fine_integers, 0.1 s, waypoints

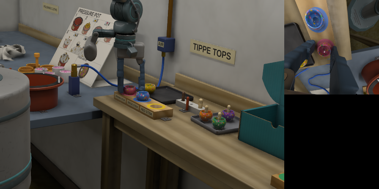R 566 -36 41, 0 0 -100, -65 76 0, 48. Camera -554 -955 442, 77 58 -28, 61 -79 5
56588,-3580,4058,10954,-29422,0,4775

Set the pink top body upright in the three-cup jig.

56637,-3569,4166,10869,-29401,-64,4774
